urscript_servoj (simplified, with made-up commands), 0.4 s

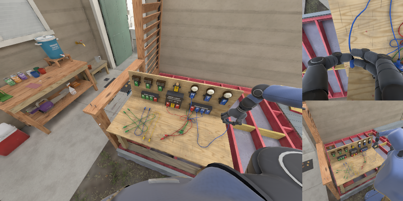R joints 66 96 -92 106 -63 -6 52, 446 -758 160, 4 -1 -100, 68 73 2, 1, tips 0 -14 158, 15 4 159, -15 14 161. Torso joints 915. Camera 131 -29 912, 68 -14 -72, -21 -98 -1
servoj([1.1472, 1.6736, -1.5976, 1.8580, -1.0932, -0.1068, 0.9116])
rq_move(254)
set_thumb([0.000, -0.014, 0.158])
set_index([0.015, 0.004, 0.159])
set_middle([-0.015, 0.014, 0.161])
set_torso([0.915])

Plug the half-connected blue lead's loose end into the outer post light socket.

servoj([1.2028, 1.6064, -1.4659, 1.8422, -1.2692, -0.0927, 0.8774])
rq_move(255)
set_thumb([0.000, -0.002, 0.151])
set_index([0.015, -0.005, 0.153])
set_middle([-0.015, 0.001, 0.154])
